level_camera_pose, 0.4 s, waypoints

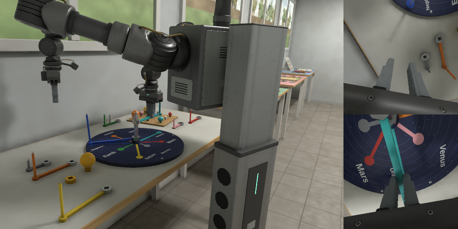R -91 345 1252, 1 100 0, -84 0 54, 11. L -470 237 1066, 0 100 0, 39 0 -92, 26. Base. Camera 469, 1 26 97, 100 -3 0
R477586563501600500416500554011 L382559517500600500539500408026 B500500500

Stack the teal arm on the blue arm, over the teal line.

R477602563500600500416500554000
